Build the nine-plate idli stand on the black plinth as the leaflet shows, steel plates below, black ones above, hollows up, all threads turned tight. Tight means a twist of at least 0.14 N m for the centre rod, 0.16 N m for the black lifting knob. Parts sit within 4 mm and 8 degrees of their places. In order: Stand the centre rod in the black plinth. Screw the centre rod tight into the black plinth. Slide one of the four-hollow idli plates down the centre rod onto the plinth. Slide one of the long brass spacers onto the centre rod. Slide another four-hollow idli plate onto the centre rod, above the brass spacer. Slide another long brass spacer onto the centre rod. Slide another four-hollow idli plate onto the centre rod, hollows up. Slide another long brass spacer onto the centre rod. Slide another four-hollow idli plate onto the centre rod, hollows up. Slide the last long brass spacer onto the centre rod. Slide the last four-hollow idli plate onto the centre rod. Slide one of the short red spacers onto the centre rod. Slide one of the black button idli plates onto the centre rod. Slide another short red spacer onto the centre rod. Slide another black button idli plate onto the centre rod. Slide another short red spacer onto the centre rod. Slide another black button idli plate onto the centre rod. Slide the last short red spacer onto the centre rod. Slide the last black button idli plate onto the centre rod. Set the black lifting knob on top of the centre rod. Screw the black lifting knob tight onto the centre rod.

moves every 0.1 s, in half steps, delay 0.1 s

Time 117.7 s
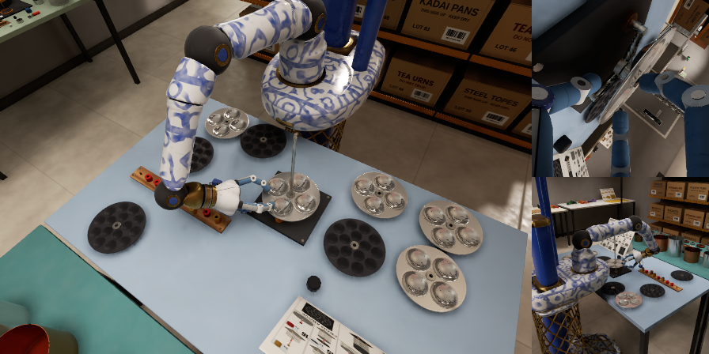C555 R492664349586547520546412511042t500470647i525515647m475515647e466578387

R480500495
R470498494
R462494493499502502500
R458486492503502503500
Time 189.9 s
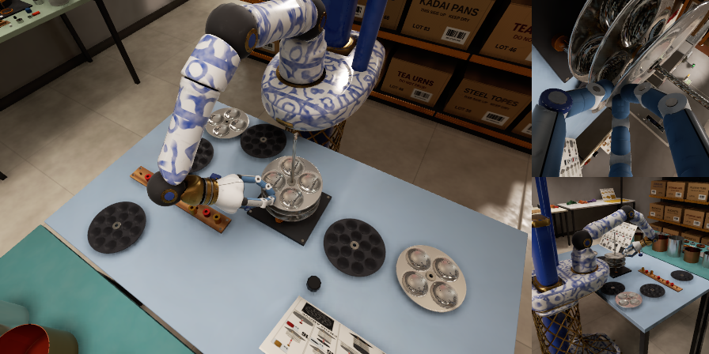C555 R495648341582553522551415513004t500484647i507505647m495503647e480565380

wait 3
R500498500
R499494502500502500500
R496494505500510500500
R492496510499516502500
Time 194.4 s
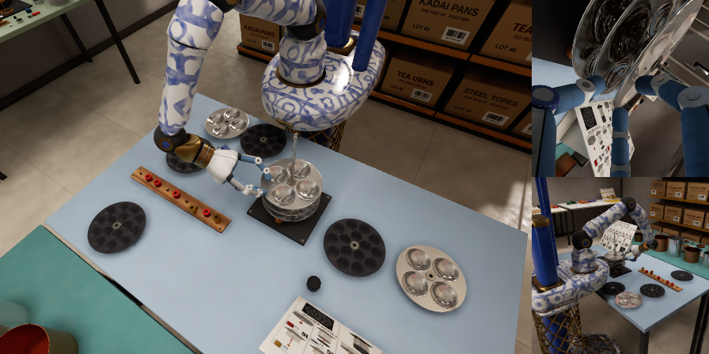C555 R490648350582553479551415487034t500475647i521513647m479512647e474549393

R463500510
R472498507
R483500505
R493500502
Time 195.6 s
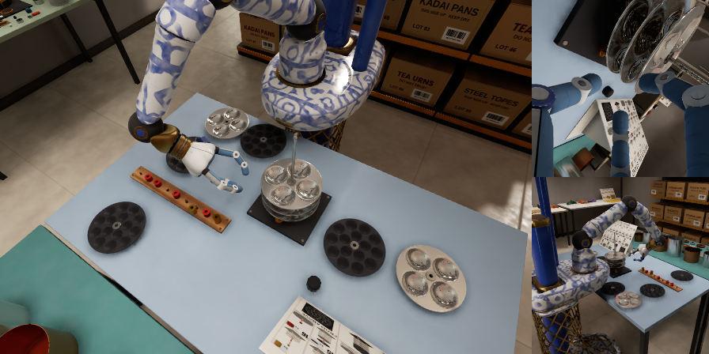C555 R472645352572567482563426477042t500471647i525514647m475515647e475546395

R431490491527516543500
R429496490527518545500
R432506489524518547500
R432516489521518548500
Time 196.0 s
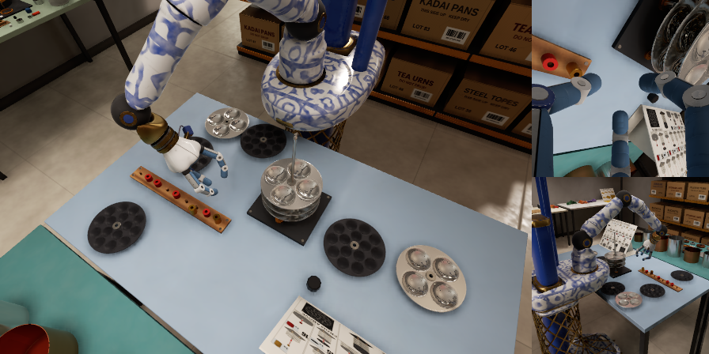C555 R456645350545588489578455456042t500471647i525515647m475515647e483542393

R436528488519520549500e547506468
R443538488519520549500
R455548491514518545500
R462556493510516537500
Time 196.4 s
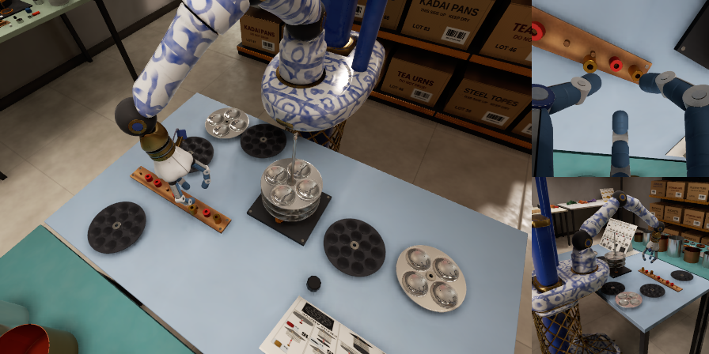C555 R443653348513599497580487441042t500471647i525515647m475515647e491545386

R473558497507512528500
R486556497505506517500
R494542500
R497526501
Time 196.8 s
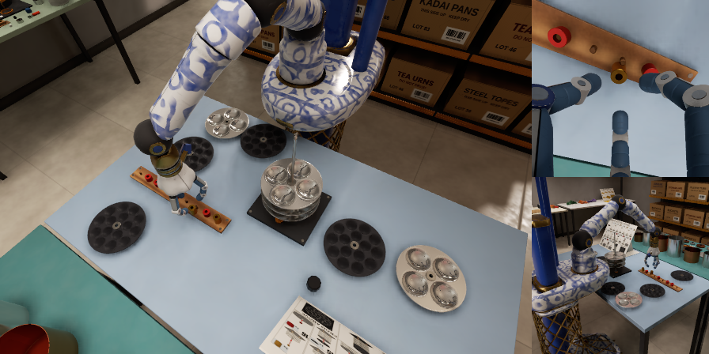C555 R439663348501600500578499437042t500471647i525515647m475515647e493550381

R500512500
R502504501499500502500
hold
hold
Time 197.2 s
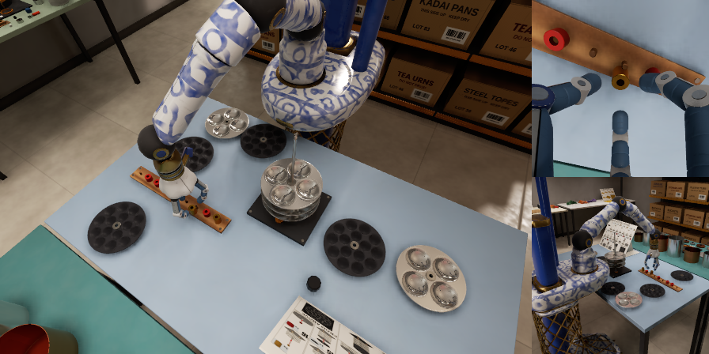C555 R439666348500600500578500437042t500471647i525515647m475515647e493552380

R500506500500502500500t500503500i497499500m503499500
R500514500t500505500i496497500m504498500
R499522502500502500500t500505500i496497500m504497500
R499528502500502500500t500505500i496497500m504497500e497520490
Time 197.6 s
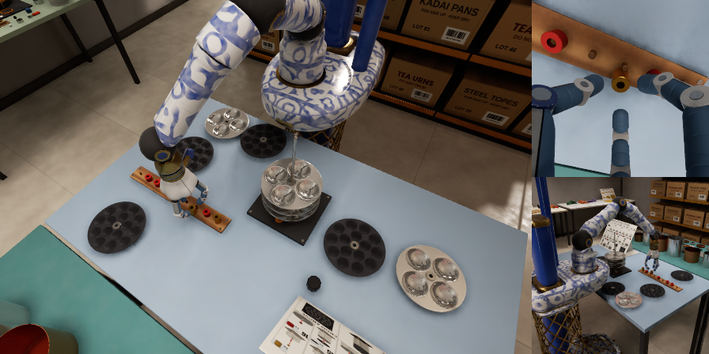C555 R439668348500600500577500436035t500475647i522512647m478513647e492553379

R499528502t500505500i495498500m504497500e498520489
R500522500t500505500i495498500m505498500
R500514500t500505500i495498500m505498500
R500508500t500505500i495497500m505498500
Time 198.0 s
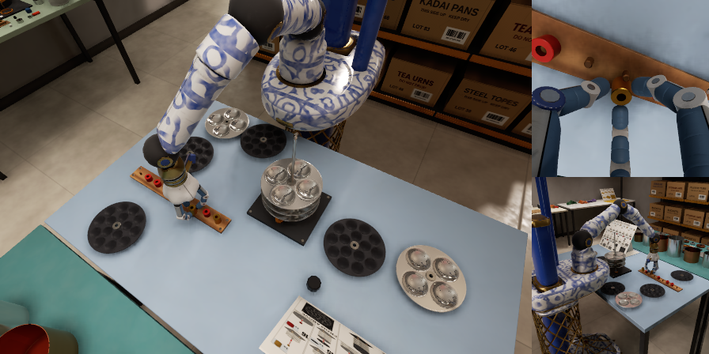C555 R439673348500600500576500435023t500481647i517510647m483510647e492557378

Rt500505500i495497500m505497500
R500500500t500505500i495497500m505497500
Rt500501499i498498499m502499499
R500496500t500504497i494496496m506496496
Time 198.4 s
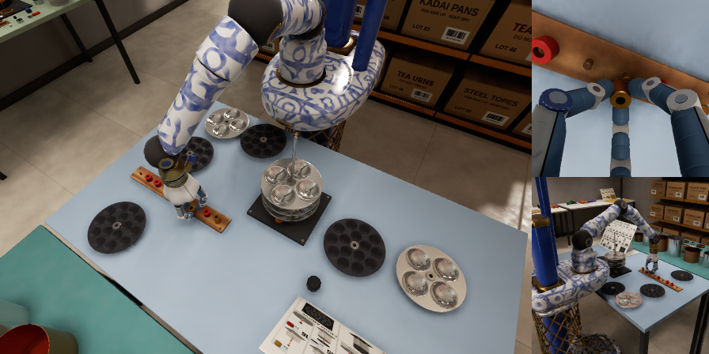C555 R439674348500600500576500435017t500484647i514509648m486509648e492557378

R500486500t500508496i490494494m510494494
R500472500t500509496i488493494m511493494
R501452503t500509496i489494494
R500432506500502500500
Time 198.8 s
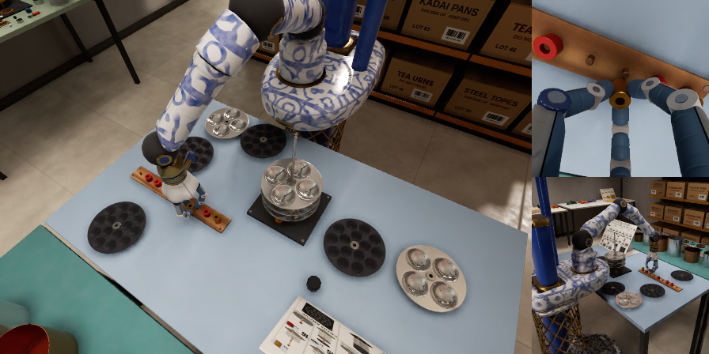C555 R439670348500600500576500435015t500485646i514508647m486508646e492555378

R502412513m511494494
R502400518500504500500e528442529
R507396523
R507396528503504499500
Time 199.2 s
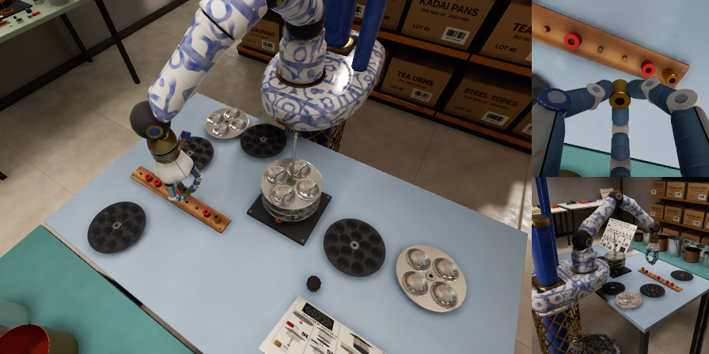C555 R439651351499600499575500434015t500485646i513508646m486508646e497543384

R505396534503506499500
R506398538501506498500
R509400541501504498500e530448548
R510402544503504499500
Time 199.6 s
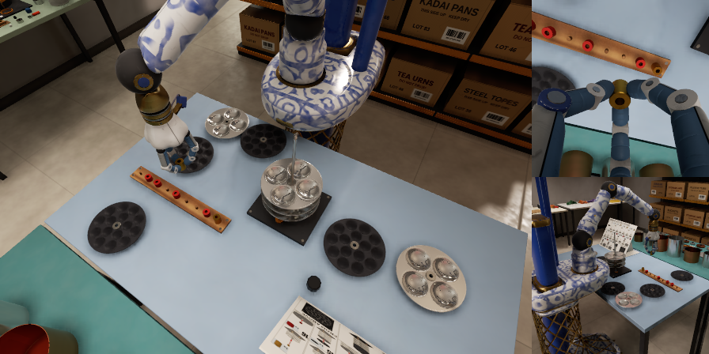C555 R441629358500600499573500431015t500485646i513508646m486508646e502530394

R509402546503504499500
R508404549503504499500
R510408556503504499500
R513412560501504498500
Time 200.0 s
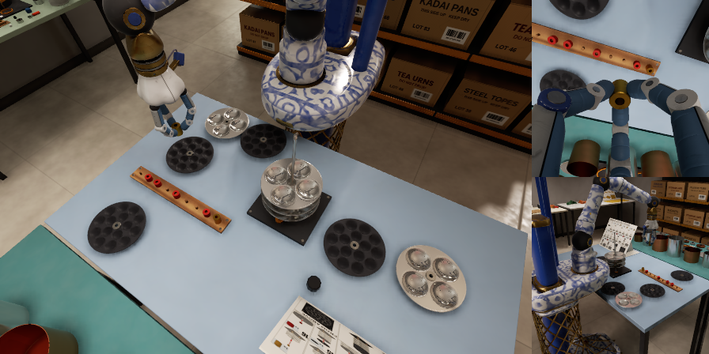C555 R443606370499600500570500429015t500485646i513508646m486508646e509517410

R512424563501504498500
R512436563
R509456552
R506476538
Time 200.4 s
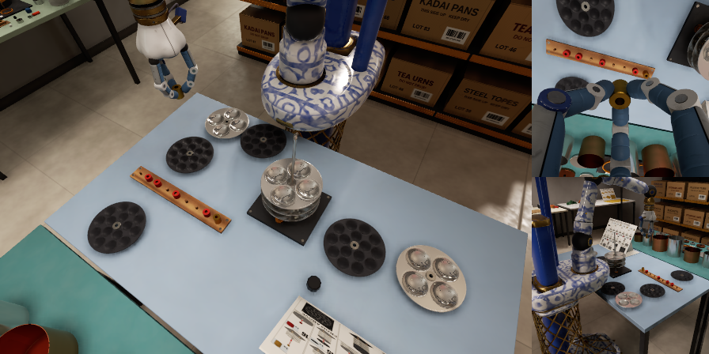C555 R446593382500600499569499428015t500485646i513508646m486508646e512512423

R504490518
hold
R500498500
hold
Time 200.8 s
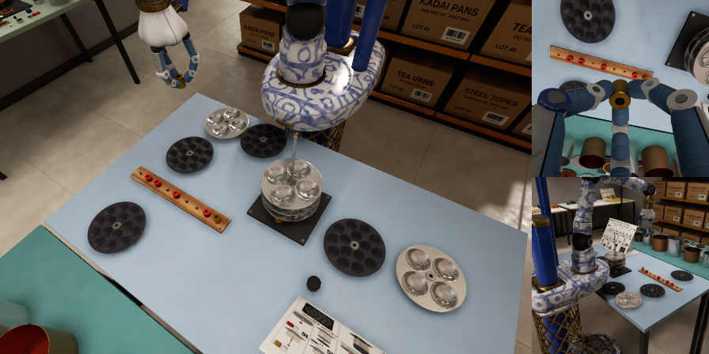C555 R446591385500600500569500428015t500485646i513508646m486508646e513510428

hold
B500504500
R500500500 B499510500
B499518500
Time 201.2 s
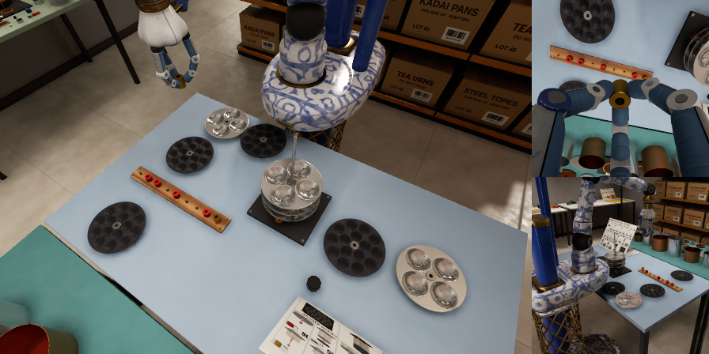C555 R448591385500600500569500428015t500485646i513508646m486508646e514510427

B499525500
B499531500
B498536500
B498542500
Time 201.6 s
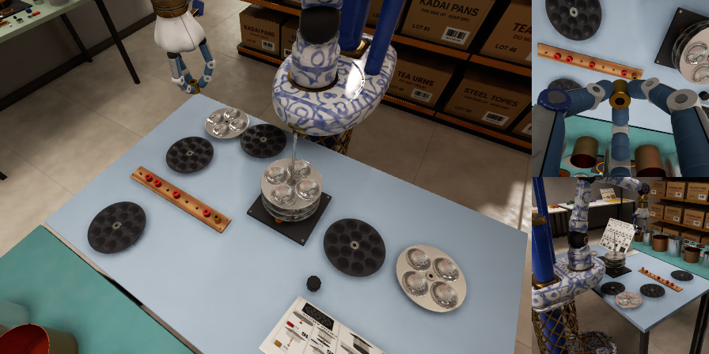C555 R457591379500600500569500428015t500485646i513508646m486508646e522510423

B498546500
B498549500
B497550500
B497552500
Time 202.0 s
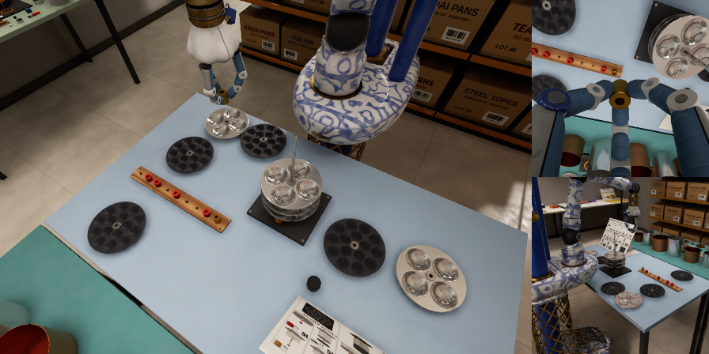C555 R474591370500600500569500428015t500485646i513508646m486508646e539510414

B497551500
B498550500
B498546500
B498542500
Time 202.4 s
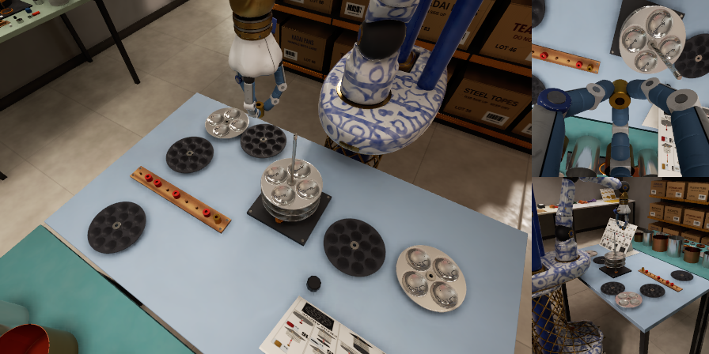C555 R496591358500600500569500428015t500485646i513508646m486508646e562510401

B498537500
B498532500
B499526500
B499519500
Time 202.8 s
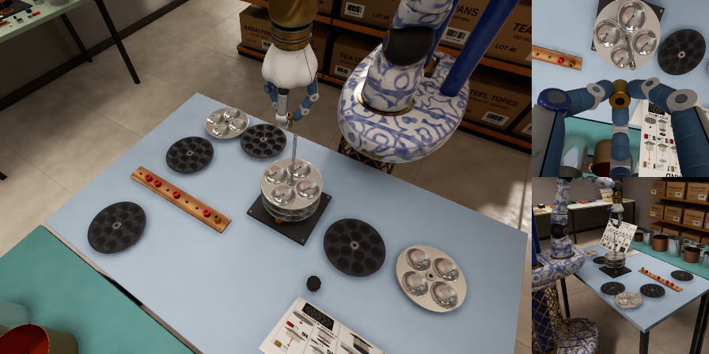C555 R508591351500600500569500428015t500485646i513508646m486508646e574510394

B499511500
hold
hold
hold
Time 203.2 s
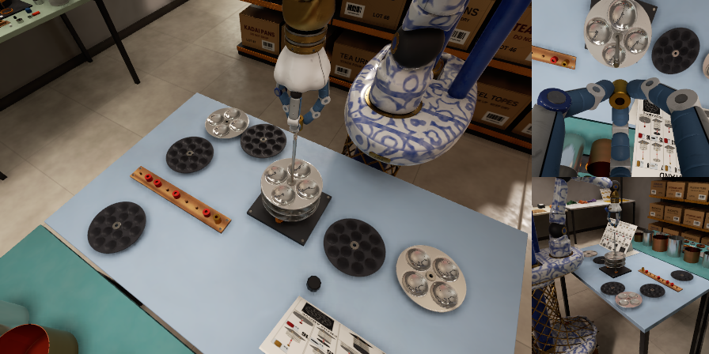C555 R510591350500600500569500428015t500485646i513508646m486508646e577510393

hold
R500504500
R497510501
R497518501
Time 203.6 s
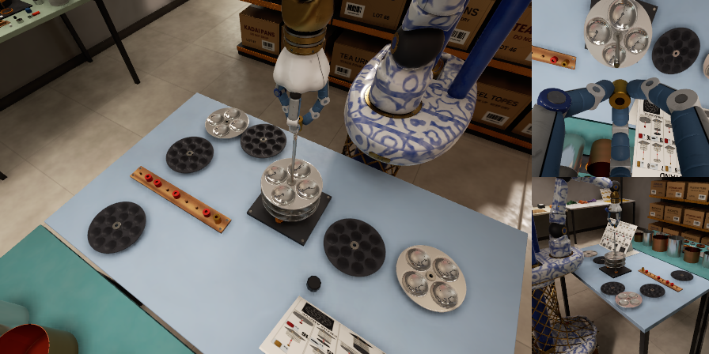C555 R510592350500600500569500428015t500485646i513508646m486508646e577510392

R499522502
R500522500
R500518500
R500510500
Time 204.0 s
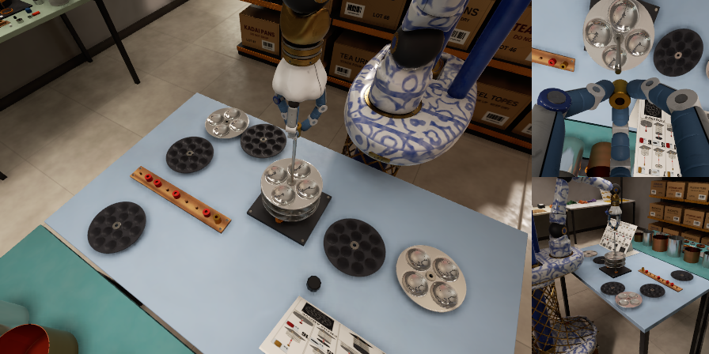C555 R510597350500600500569500428015t500485646i513508646m486508646e576511391

hold
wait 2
R501500504
R501502509
R500502511
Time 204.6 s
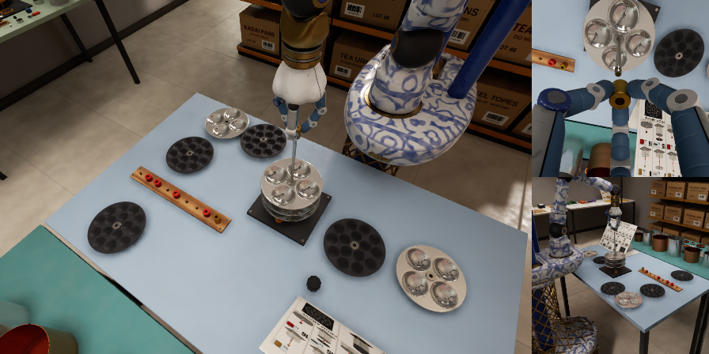C555 R510597351500600500569500428015t500485646i513508646m486508646e576511391

R500504511
R500506511
R501506509
R501508504
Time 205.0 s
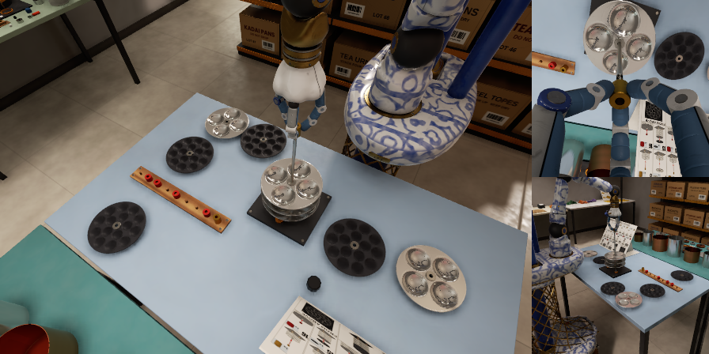C555 R510598353500600500569500428015t500485646i513508646m486508646e576510393

R499510502
R500508500
hold
hold
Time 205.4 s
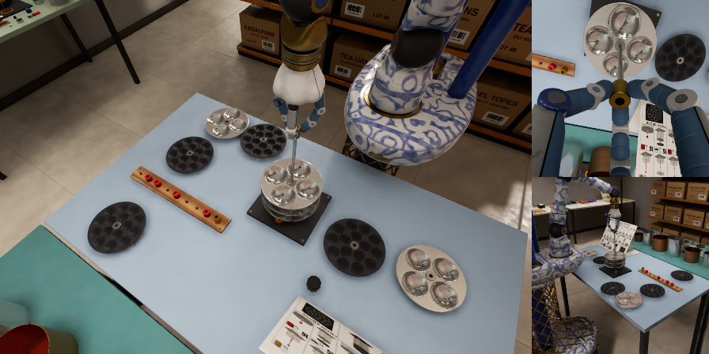C555 R510600353500600500569500428015t500485646i513508646m486508646e576510392

R500500500
R500508500
R499518502i491493495m510493494
R497530501497502497500
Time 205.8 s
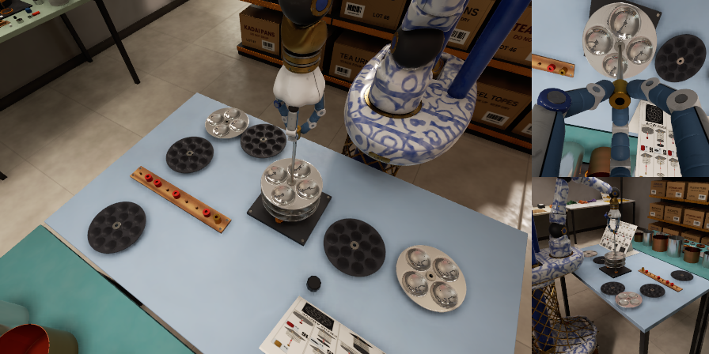C555 R510602353500600500569500428015t500485646i513508646m486508646e576510392

R497538501492502493500
R497542501486500487500
R495542502479500482500
R494540504474500478500
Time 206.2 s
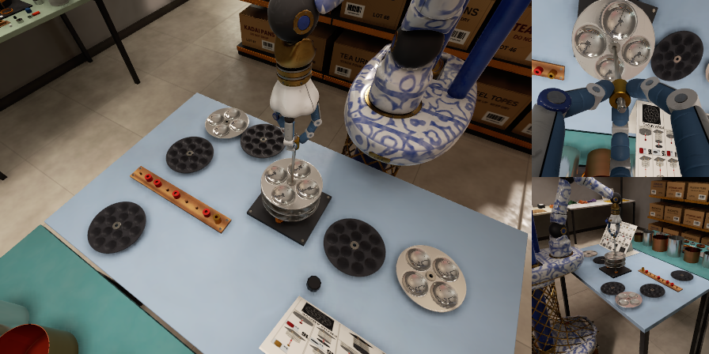C555 R510610353508599493568489428015t500485646i514507647m487508646e573512388

R494540504473500476500i489494494
R494542504473500474500
R494546504474500476500e440530473
R495554502479500482500t500506498i490496495m509493495e442534471
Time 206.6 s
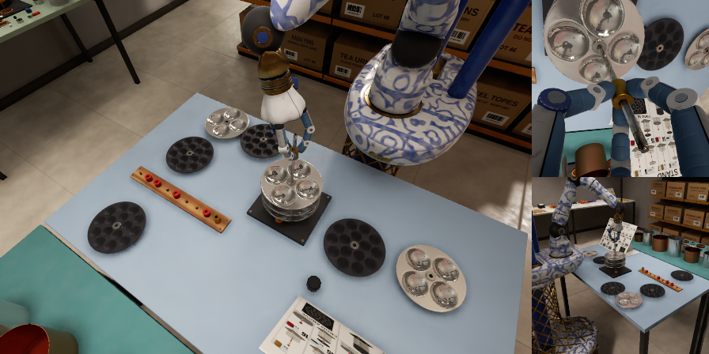C555 R509619354525593475564464432015t500486645i514507647m486509646e563516383

R497566501485500488500t500506498i488496495m510492495e444536472
R498576499492502493500i487496494m511491493e452536473
R500578500m512490493e459536473
R500566500e467532478
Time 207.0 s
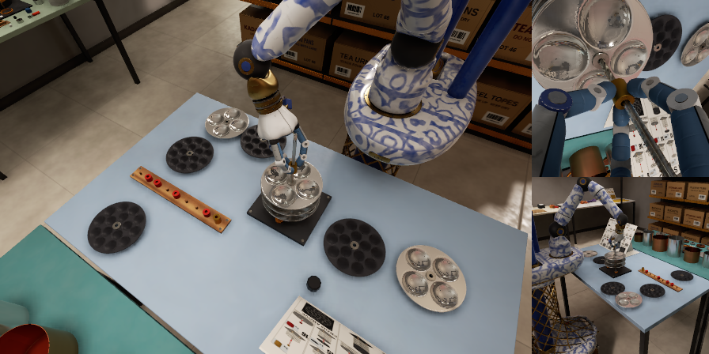C555 R509635354533588466560453436015t500487645i514507647m486509647e549526376

R500550500m511491493e476524483
R501532498
R501518498t500504498i488497494m510492494
Rt500503499i489498495m509493495
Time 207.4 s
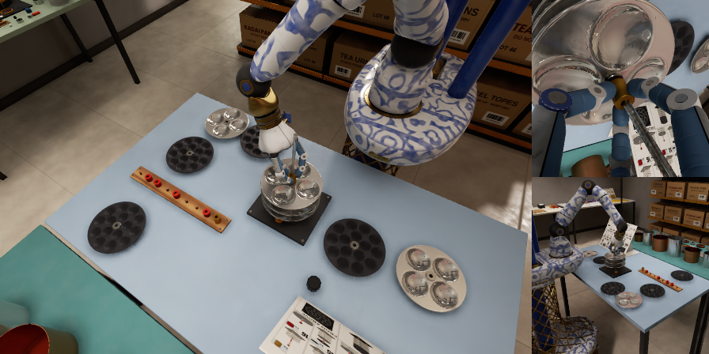C555 R509643354532588466561453436015t500487645i514508647m485509647e545529373

Rt500504498i488497494m510492494
Ri487496494m512491493
Rt500505498m513491492
Rt500504499i490497496m510493495
R499500497t500501500i497499499m503498499
R498498499t500499500i501500500m499500500
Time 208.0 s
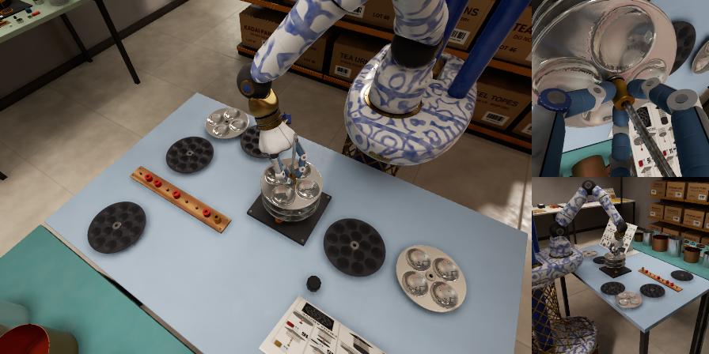C555 R509643354532588466561453436015t500486645i514508647m485509647e545529373

R497490503t500499500i501501500m499500500
R494480506t500498500i501501500m498501500
R487468514t500498499i501501499m498501499
R477458524t500494500i504503499m495503499
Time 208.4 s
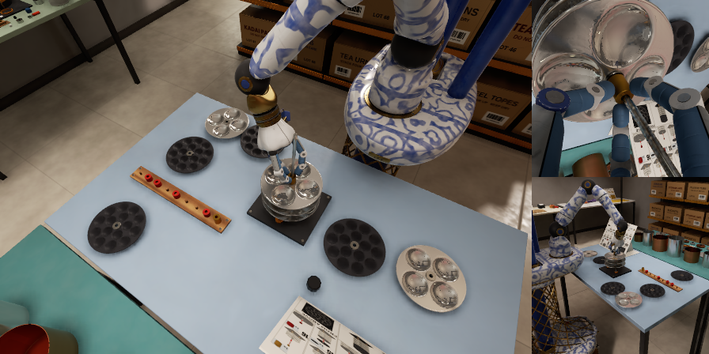C555 R508641355532588466560453436020t500485645i516509648m483510647e545528374

R464448536t500488501i509505499m491505499
R456442548t500483502i513508500m488507500
R449442554501502498500t500481501i515509500m486508500
R449446554503506497500t500481500i516509500m485508500e486500516
